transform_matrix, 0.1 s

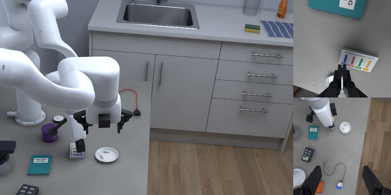R 383 -138 1089, -1 35 -94, 100 8 1, 89. L 296 69 856, 12 -11 -99, -25 96 -14, 3. Camera 401 -1117 1787, 9 85 -51, 100 -7 7
right matrix: -0.077 0.997 -0.015 0.383 0.933 0.078 0.350 -0.138 0.350 0.013 -0.936 1.089; gripper: 0.089
left matrix: -0.961 -0.252 0.117 0.296 -0.265 0.958 -0.110 0.069 -0.084 -0.137 -0.987 0.856; gripper: 0.003

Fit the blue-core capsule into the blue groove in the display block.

left matrix: -0.994 -0.111 0.020 0.278 -0.111 0.994 -0.013 0.068 -0.019 -0.015 -1.000 0.848; gripper: 0.000
